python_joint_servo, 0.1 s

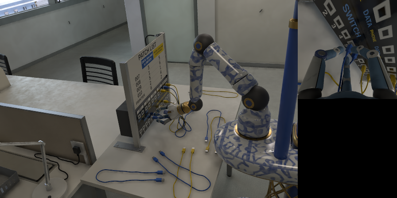R joints 24 46 7 133 -15 -60 54, 577 -91 92, 89 -1 -46, 22 -87 45, 24, tips 0 -19 147, 17 10 146, -20 9 147. Torso joints 564. Base. Camera -5 1121 938, 41 -78 -47, -91 -40 -12
arm.servo_j([0.414, 0.807, 0.126, 2.329, -0.270, -1.054, 0.949])
arm.gripper.move(0.024)
arm.move_thumb(0.000, -0.019, 0.147)
arm.move_index(0.017, 0.010, 0.146)
arm.move_middle(-0.020, 0.009, 0.147)
torso.move(0.564)
base.move(0.000, 0.000, 0.000)

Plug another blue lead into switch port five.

arm.servo_j([0.414, 0.806, 0.126, 2.329, -0.270, -1.053, 0.950])
arm.gripper.move(0.021)
arm.move_thumb(0.000, -0.016, 0.147)
arm.move_index(0.015, 0.009, 0.146)
arm.move_middle(-0.017, 0.009, 0.147)
